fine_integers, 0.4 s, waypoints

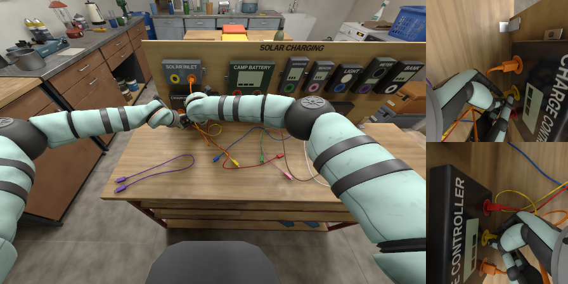R 645 81 98, 78 52 -34, -4 -50 -87, 0, tips 14 31 104, 13 49 106, 6 38 52. L 629 88 96, 69 -71 -13, 1 -18 98, 0, tips 9 -32 104, 14 -45 106, 5 -37 54. Base. Head 0 42. Camera 138 2 504, 65 0 -76, 0 -100 0
64465,8053,9780,-19450,5810,-9099,0,1381,3101,10382,1309,4895,10627,563,3800,5241,62903,8834,9583,16569,5626,6617,0,865,-3166,10387,1355,-4529,10592,516,-3720,5351,0,0,0,6,7410

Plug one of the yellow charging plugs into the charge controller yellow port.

64600,8170,9785,-19412,5791,-9107,0,1385,3207,10383,1309,4699,10628,562,3800,5228,63048,8655,9590,16522,5599,6710,20,1359,-3779,10184,1554,-3738,10294,516,-3721,5548,23,12,0,3,7405
